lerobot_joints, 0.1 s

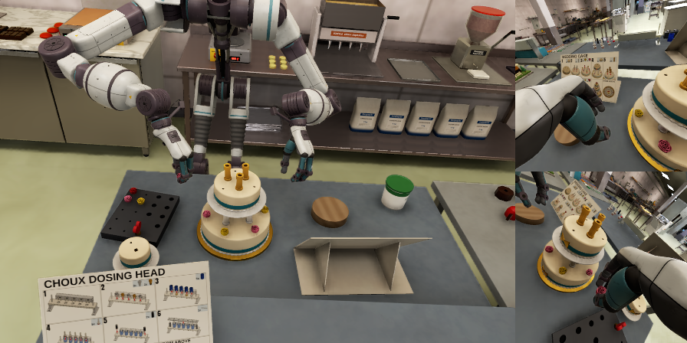R joints 89 45 -82 111 56 -55 29, 680 -43 212, -1 0 -100, 74 67 0, 17, tips 21 39 153, 30 76 155, 6 76 155. L joints 19 37 -3 131 14 -85 70, 594 329 191, 24 -25 -94, -76 -65 -1, 37, tips 22 -29 154, 30 -87 155, 6 -87 154. Torso joints 494. Base. Camera 1684 205 1021, -79 1 -61, -5 100 8
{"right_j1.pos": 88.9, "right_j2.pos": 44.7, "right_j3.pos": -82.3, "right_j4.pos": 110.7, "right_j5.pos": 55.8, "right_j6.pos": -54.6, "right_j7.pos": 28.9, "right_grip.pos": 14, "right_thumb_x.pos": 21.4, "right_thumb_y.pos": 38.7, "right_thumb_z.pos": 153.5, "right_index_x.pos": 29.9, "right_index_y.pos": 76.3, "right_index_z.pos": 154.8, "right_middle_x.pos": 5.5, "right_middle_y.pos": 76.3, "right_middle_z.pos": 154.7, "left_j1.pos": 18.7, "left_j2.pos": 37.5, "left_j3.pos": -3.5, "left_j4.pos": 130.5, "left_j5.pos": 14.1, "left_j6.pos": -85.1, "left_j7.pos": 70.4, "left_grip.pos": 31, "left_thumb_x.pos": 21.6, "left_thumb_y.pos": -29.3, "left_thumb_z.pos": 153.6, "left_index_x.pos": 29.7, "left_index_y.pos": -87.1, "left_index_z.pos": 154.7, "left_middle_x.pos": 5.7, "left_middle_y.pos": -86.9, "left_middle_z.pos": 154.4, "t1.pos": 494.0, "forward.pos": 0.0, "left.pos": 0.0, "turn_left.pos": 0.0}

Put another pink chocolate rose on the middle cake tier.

{"right_j1.pos": 91.4, "right_j2.pos": 39.8, "right_j3.pos": -81.4, "right_j4.pos": 108.5, "right_j5.pos": 55.2, "right_j6.pos": -58.4, "right_j7.pos": 33.4, "right_grip.pos": 2, "right_thumb_x.pos": 21.5, "right_thumb_y.pos": 45.2, "right_thumb_z.pos": 152.0, "right_index_x.pos": 29.7, "right_index_y.pos": 72.2, "right_index_z.pos": 153.7, "right_middle_x.pos": 5.8, "right_middle_y.pos": 73.9, "right_middle_z.pos": 153.8, "left_j1.pos": 18.8, "left_j2.pos": 37.5, "left_j3.pos": -3.4, "left_j4.pos": 130.6, "left_j5.pos": 14.3, "left_j6.pos": -85.1, "left_j7.pos": 70.4, "left_grip.pos": 31, "left_thumb_x.pos": 21.7, "left_thumb_y.pos": -29.0, "left_thumb_z.pos": 153.6, "left_index_x.pos": 29.7, "left_index_y.pos": -86.6, "left_index_z.pos": 154.7, "left_middle_x.pos": 5.7, "left_middle_y.pos": -86.5, "left_middle_z.pos": 154.3, "t1.pos": 493.2, "forward.pos": 0.0, "left.pos": 0.0, "turn_left.pos": 0.0}
